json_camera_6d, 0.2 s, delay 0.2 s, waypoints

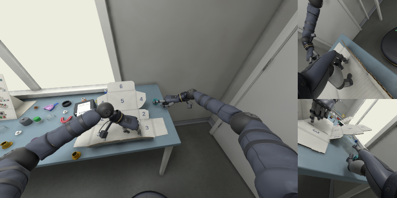R 115 69 755, -37 67 65, -92 -37 -13, 0, tips 30 83 86, 27 143 97, 5 41 64, -10 37 59, -21 38 55. L -93 197 580, 0 67 74, -100 -4 3, 24, tips 16 -22 113, 15 -80 127, 6 -44 72, -10 -41 64, -21 -40 58. Base. Camera 550, 0 -76 -65
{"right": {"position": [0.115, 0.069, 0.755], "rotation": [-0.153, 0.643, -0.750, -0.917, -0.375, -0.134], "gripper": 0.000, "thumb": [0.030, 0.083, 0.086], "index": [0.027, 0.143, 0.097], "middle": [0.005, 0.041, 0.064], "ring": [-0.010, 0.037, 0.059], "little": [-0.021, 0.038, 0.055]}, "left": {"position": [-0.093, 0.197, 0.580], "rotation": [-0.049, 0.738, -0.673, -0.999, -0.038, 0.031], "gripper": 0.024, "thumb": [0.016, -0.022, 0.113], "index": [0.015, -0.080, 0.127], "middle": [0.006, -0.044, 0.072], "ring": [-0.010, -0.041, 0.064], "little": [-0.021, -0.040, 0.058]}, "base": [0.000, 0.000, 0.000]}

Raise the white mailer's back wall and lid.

{"right": {"position": [0.115, 0.069, 0.755], "rotation": [-0.154, 0.644, -0.749, -0.917, -0.376, -0.134], "gripper": 0.000, "thumb": [0.030, 0.083, 0.086], "index": [0.027, 0.143, 0.097], "middle": [0.005, 0.041, 0.064], "ring": [-0.010, 0.038, 0.059], "little": [-0.021, 0.038, 0.056]}, "left": {"position": [-0.145, 0.184, 0.564], "rotation": [0.131, 0.703, -0.699, -0.991, 0.071, -0.113], "gripper": 0.026, "thumb": [0.016, -0.019, 0.106], "index": [0.015, -0.080, 0.112], "middle": [0.006, -0.043, 0.074], "ring": [-0.010, -0.040, 0.066], "little": [-0.021, -0.039, 0.060]}, "base": [0.000, 0.000, 0.000]}
